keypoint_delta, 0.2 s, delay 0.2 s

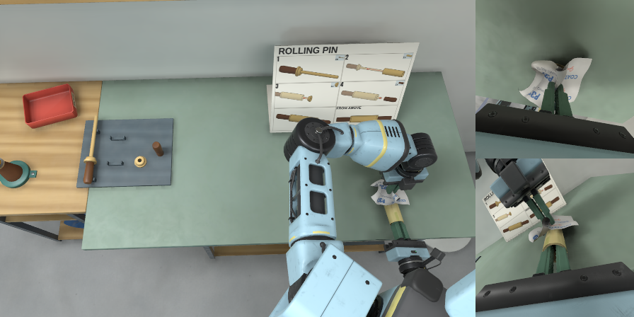R 474 1056 224, -8 19 98, 95 32 1, 7. L 469 1039 314, 3 98 -20, 100 -1 7, 4. Base. Camera 1097, 0 93 37, 100 0 0

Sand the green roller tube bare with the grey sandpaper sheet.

R501500500488493500514507500 L501500468503500501494500500 B500500500
